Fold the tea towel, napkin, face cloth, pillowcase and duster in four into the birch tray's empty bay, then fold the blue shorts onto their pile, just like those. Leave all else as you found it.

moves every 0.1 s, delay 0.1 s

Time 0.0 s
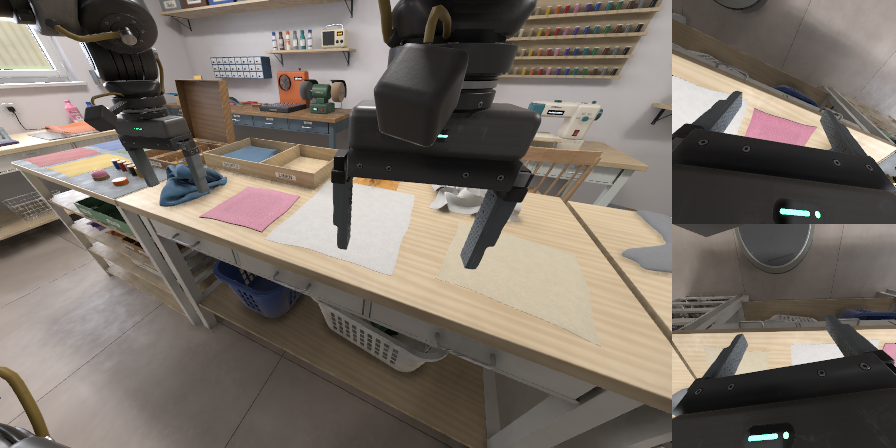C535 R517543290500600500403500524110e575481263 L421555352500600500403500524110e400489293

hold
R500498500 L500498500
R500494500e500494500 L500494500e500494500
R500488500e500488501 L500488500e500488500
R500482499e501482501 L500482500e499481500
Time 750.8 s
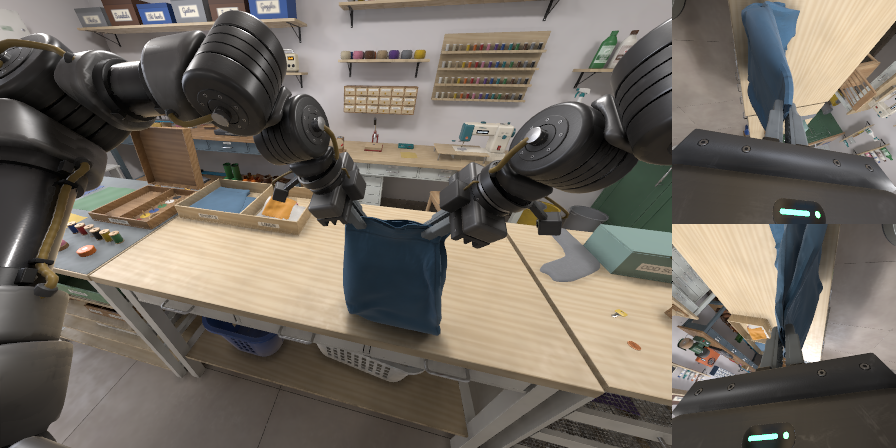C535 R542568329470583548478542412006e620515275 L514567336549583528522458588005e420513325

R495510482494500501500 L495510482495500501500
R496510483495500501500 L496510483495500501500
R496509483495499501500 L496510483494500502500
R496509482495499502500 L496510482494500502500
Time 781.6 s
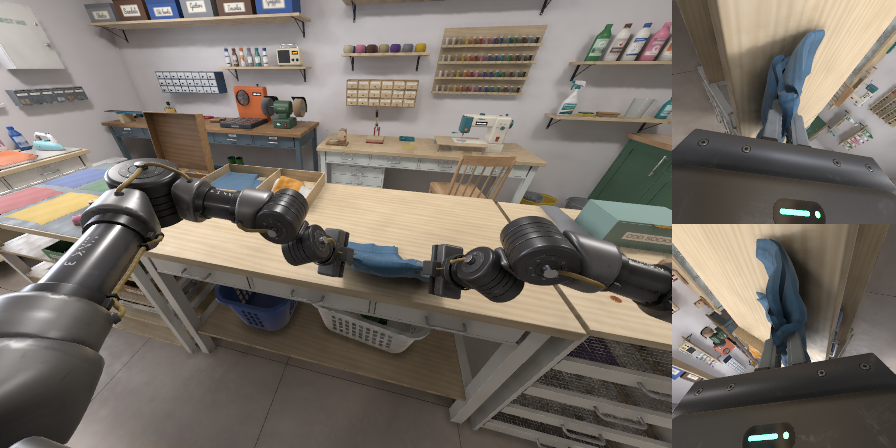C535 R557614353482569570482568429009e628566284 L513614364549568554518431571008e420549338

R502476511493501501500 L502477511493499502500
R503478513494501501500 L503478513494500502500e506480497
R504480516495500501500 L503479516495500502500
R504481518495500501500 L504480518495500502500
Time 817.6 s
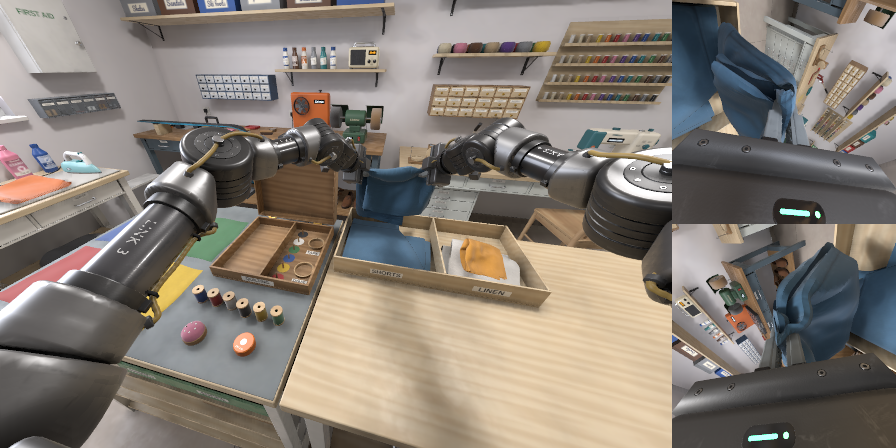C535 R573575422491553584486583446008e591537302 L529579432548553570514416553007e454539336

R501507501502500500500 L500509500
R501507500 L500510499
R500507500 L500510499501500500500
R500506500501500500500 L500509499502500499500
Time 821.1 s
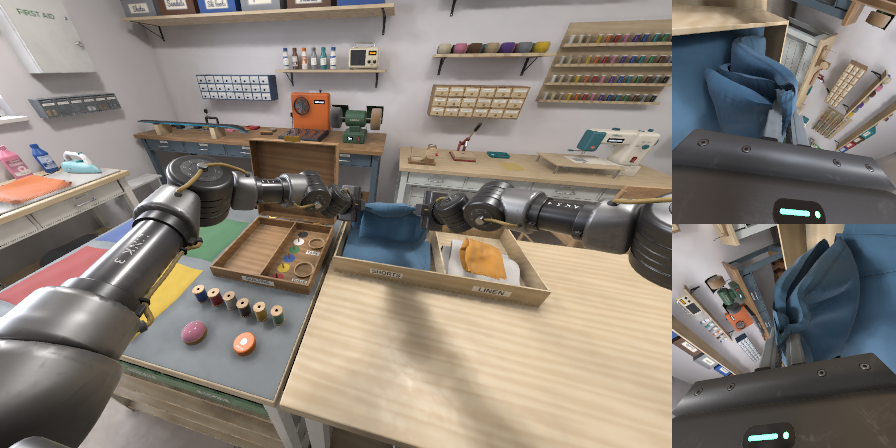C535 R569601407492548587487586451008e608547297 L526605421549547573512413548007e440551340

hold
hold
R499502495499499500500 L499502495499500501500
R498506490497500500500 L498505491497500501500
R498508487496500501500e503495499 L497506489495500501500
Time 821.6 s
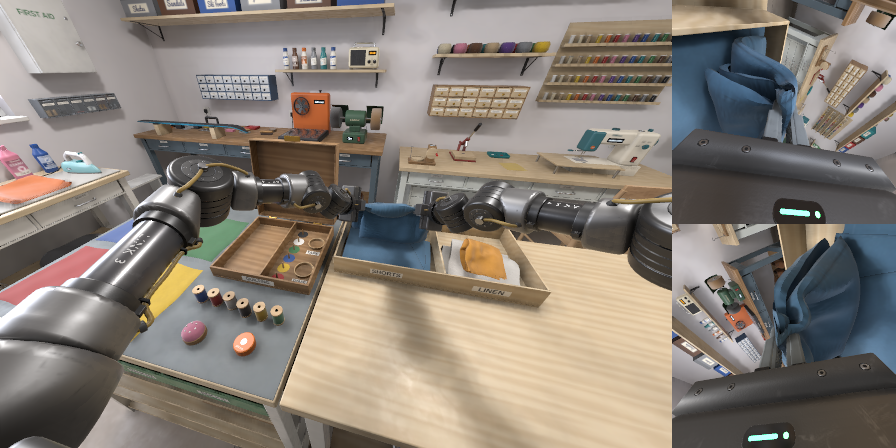C535 R569602406492549587488586450008e609547296 L526606420549549573513414549007e440550340

R497508487495500501500e503495499 L497506489495500501500
R497508488495500501500e503498499 L497507489495500502500
R497510488495500501500e502500499 L497508489495500502500
R497509489495500502500 L497507490495500501500
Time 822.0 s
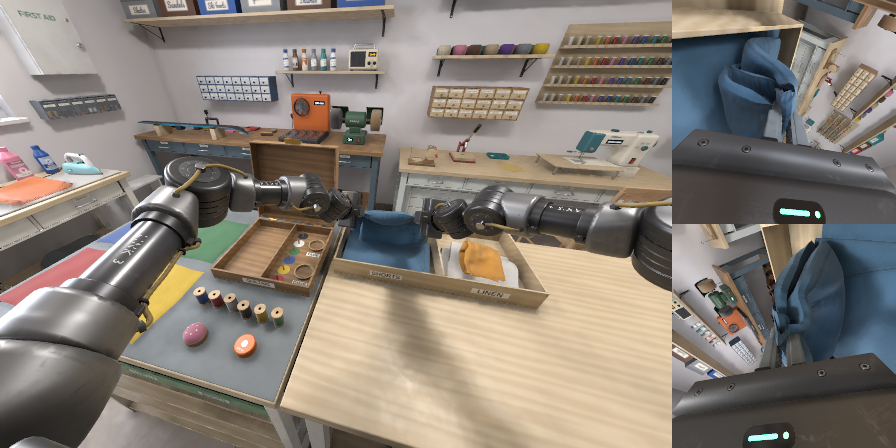C535 R568607402491554584486583445008e610548296 L525610416548554569514417555007e439551340

R498508489495500502500 L497506490496500501500
R497508489495500501500 L497507489495500501500
R497509489495500501500 L498507490495500501500
R497509490494499502500 L498508491494500501500
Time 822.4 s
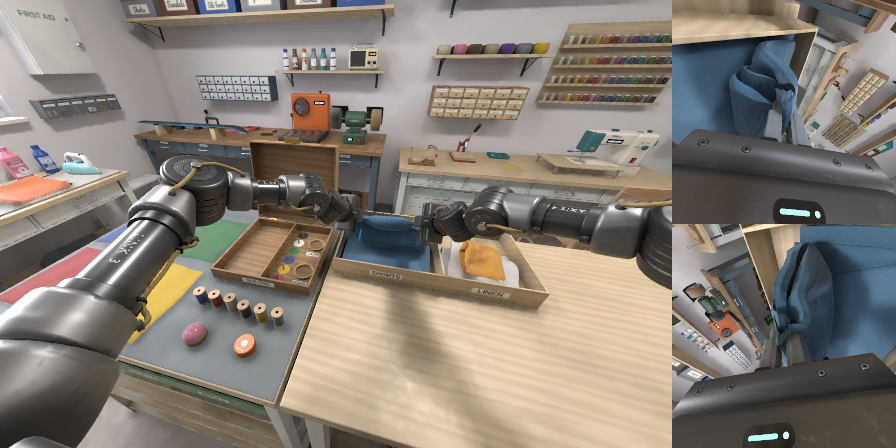C535 R567611397490559580485578440008e610547296 L524613412547559566515421560007e438550340

R498510490494499502500 L498509491494501501500
R498510490494500502500 L498509491494501502500
R497510489494500502500 L498508491494500502500
R497509490494499502500 L498508490494500501500
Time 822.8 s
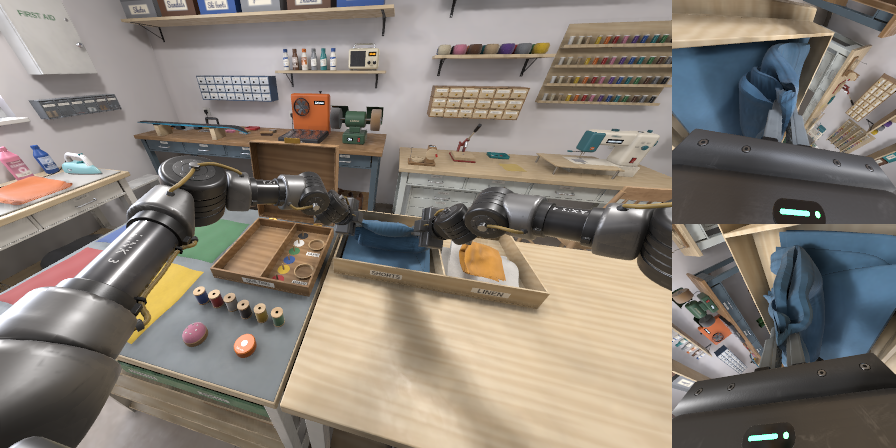C535 R566615394488565575483573434008e611547295 L523616408546565560517427566007e437551340

R498510490494499502500 L498508490494500501500
R498510490494500502500 L497509491494501501500
R498510490494500502500 L498508491494501501500
R498511490494500501500 L497509491493500501500
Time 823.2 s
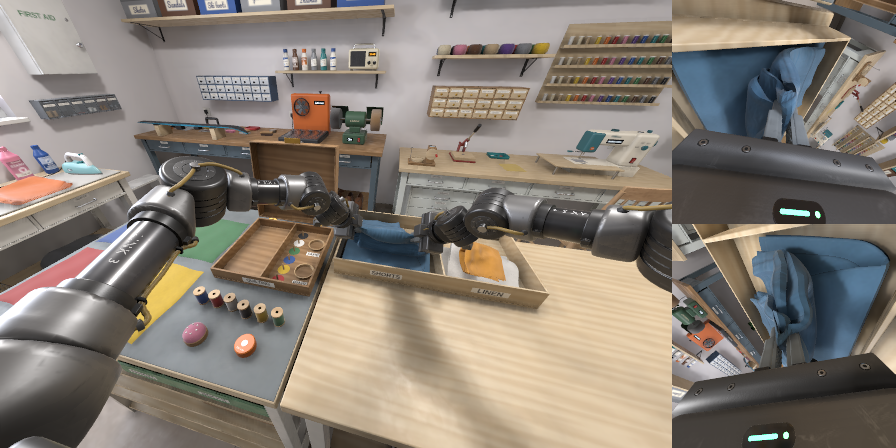C535 R565618390486571569482567428008e611548295 L522620405545570555518433572007e438551340

R498512491494500501500 L498510491493500502500
R497512490493500501500 L498511491493500502500e504500500
R498512491493500502500 L498511491494500502500e504499500
R497512490494500502500 L497511491494500502500e503500500
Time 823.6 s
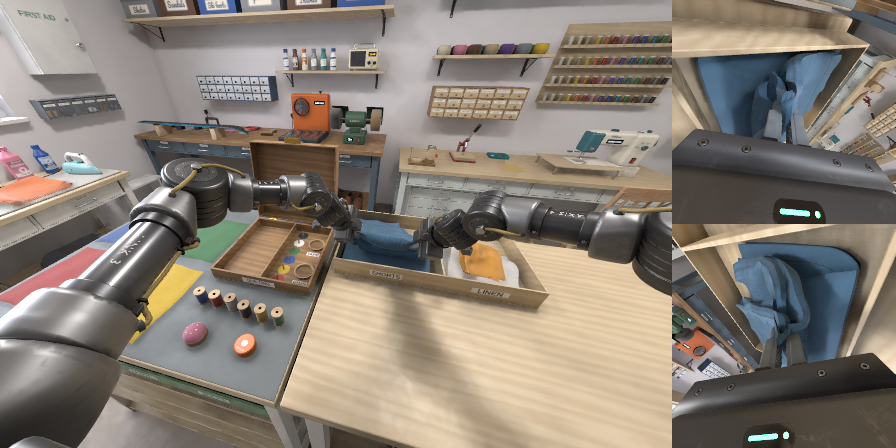C535 R564624385484577562480559422008e611550296 L521624401544576547520441578007e439552340

R498513490494500501500 L497511490493500502500e503502500
R498513490493500501500 L498512490493500502500e503503500
R498512491494500502500 L498511491494500501500e502502500
R498508494496500501500 L498507495496500501500e501502500
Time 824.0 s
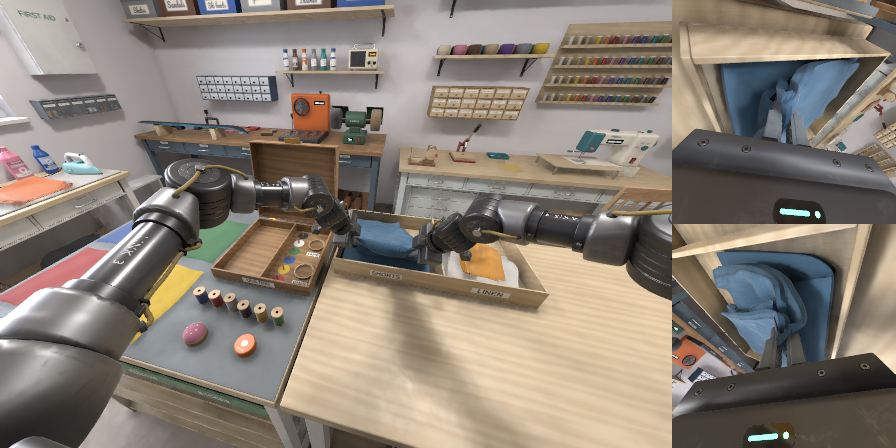C535 R563629382482581556479552417008e610551297 L520629397542581541521448583007e440553340

L499503498e501501500
hold
hold
hold
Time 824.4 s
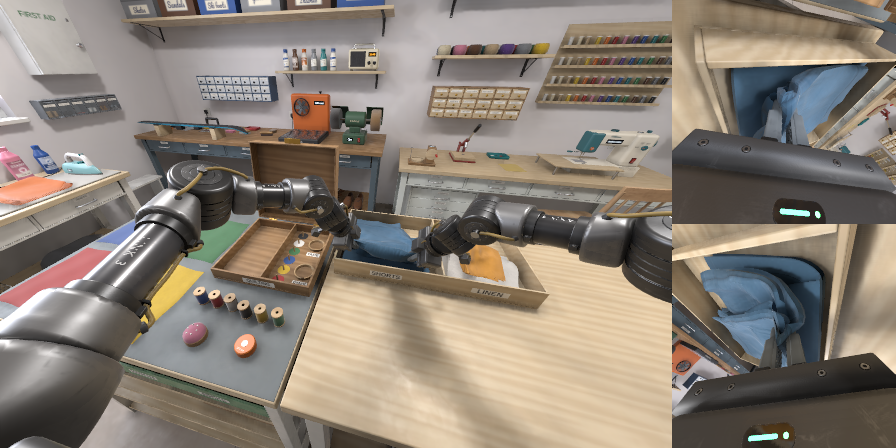C535 R562630381482582554479550416008e610552297 L520630396542582539521450584007e440553340

hold
hold
R501500501 L500501500
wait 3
R500502500 L500503500
R500504501 L500505500
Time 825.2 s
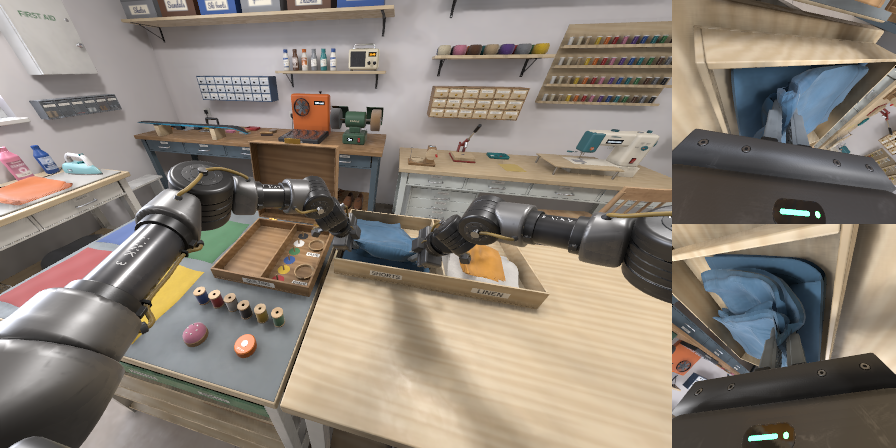C535 R563630381482582554479550416008e610552297 L520630396542582539521450584007e440553340

R500506501 L500506500
R500506501 L500505500500500500509
L500503499
R500502500500500500505 L499501499500500500510
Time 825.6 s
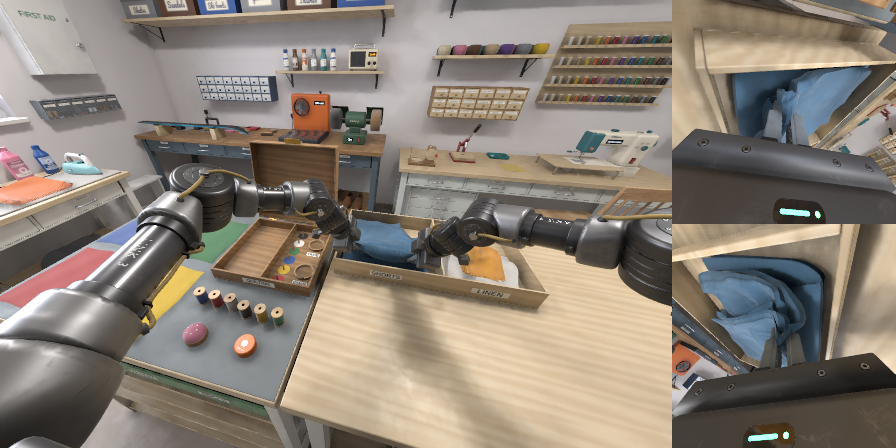C535 R562632381482582554479550416008e610553297 L520632396542582539521450584007e440555340

R500500499 L499500499500500500504
hold
R500500499500500500497
hold
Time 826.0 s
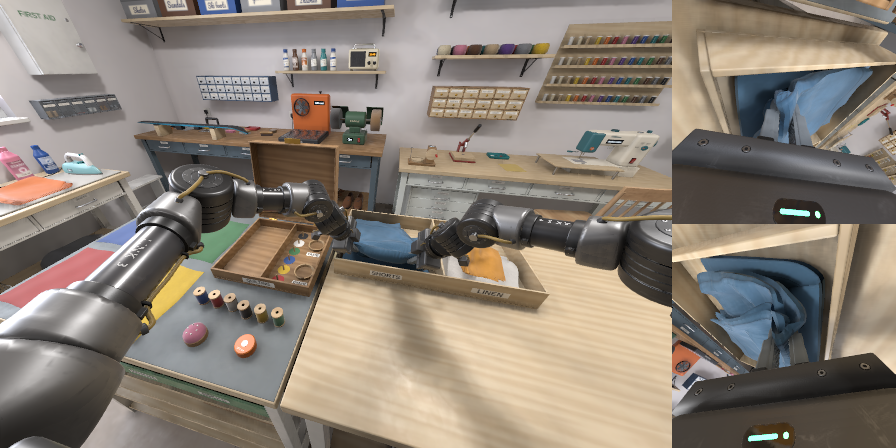C535 R562633381482582554479550416013e610553297 L520633395542582539521450584013e439555340

R500500500
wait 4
L500500499
hold
L500500500
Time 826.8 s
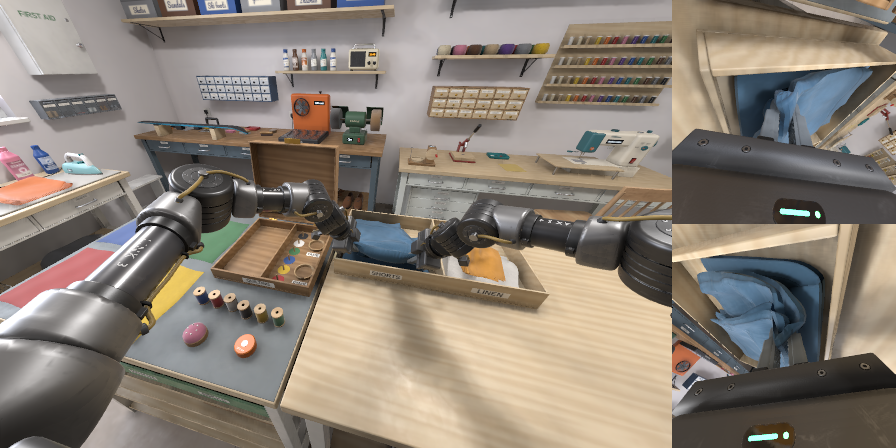C535 R562633381482582554479550416011e610553297 L520633395542582539521450584013e439554340

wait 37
R500500500500500500508 L500500500500500500506
hold
R500500499 L500500499
hold
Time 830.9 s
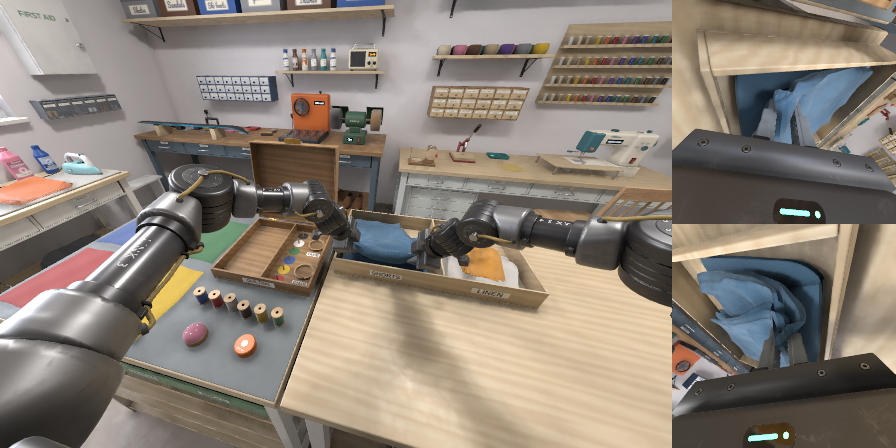C535 R562633381482582554479550416012e610553297 L520633395542582539521450584019e439555340

R500500499500500500506 L500500499500500500506
hold
R500500499500500500507 L499500500500500500507
L499500499
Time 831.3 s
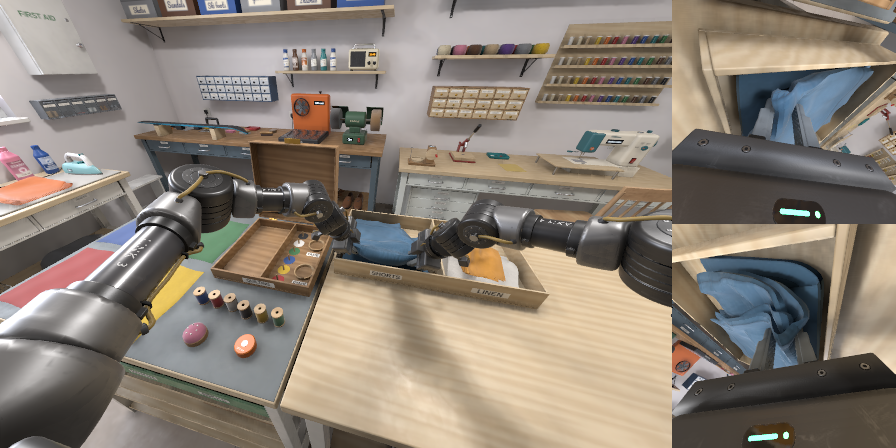C535 R562633381482582554479550416032e610553297 L520633395542582539521450584031e439555340

R500499499 L499499498
R500496496 L498495497
R501492493e504492497 L496492495
R502489492e505489496 L495490494
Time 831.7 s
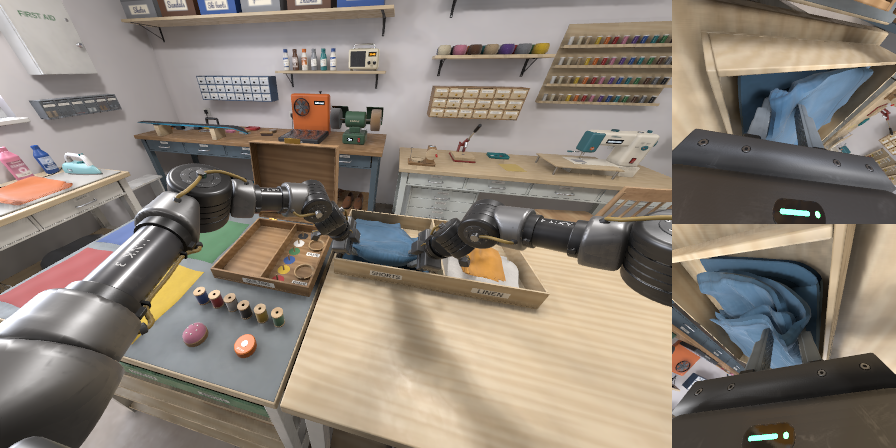C535 R562632380482582554479550416032e611553296 L519632394542582539521450584032e438554340

R502488492 L495489493
R502489492 L494489494
R502490492 L494490494
R502490493 L495490494
